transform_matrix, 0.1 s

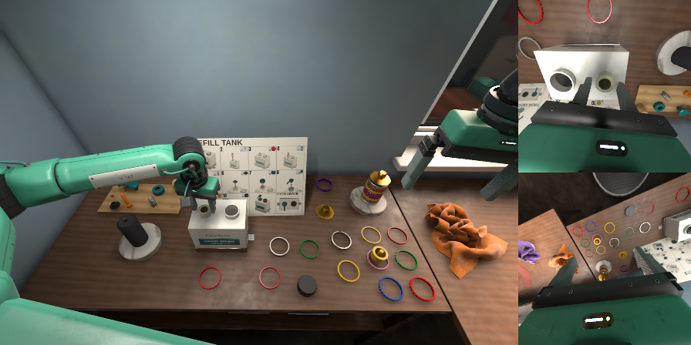R 430 -239 472, 0 0 -100, 1 100 0, 110. L 510 257 181, 0 0 -100, -1 100 0, 48. Base. Camera 135 15 748, 69 13 -71, 18 -98 0
right matrix: -1.000 0.008 0.003 0.430 0.008 1.000 0.001 -0.239 -0.003 0.001 -1.000 0.472; gripper: 0.110
left matrix: -1.000 -0.008 0.001 0.510 -0.008 1.000 0.004 0.257 -0.001 0.004 -1.000 0.181; gripper: 0.048
base: 0.000 0.000 0.000

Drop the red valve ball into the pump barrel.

right matrix: -1.000 0.008 0.003 0.429 0.008 1.000 0.002 -0.240 -0.003 0.002 -1.000 0.472
left matrix: -0.999 -0.043 0.000 0.511 -0.043 0.999 0.004 0.265 0.000 0.004 -1.000 0.200
